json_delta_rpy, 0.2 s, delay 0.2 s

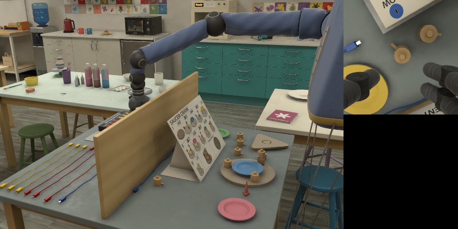R 960 -28 124, -1 0 -100, -58 -81 0, 56, tips 0 -40 176, 15 39 178, -15 38 178. Base. Camera 229 1478 786, 33 -88 -34, -94 -34 -2

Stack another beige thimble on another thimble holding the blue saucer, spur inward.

{"arm": {"position": {"x": 0.0, "y": 0.2, "z": -1.2}, "rotation": {"roll": 0.3, "pitch": 0.0, "yaw": -0.4}, "grip": 0.36}}
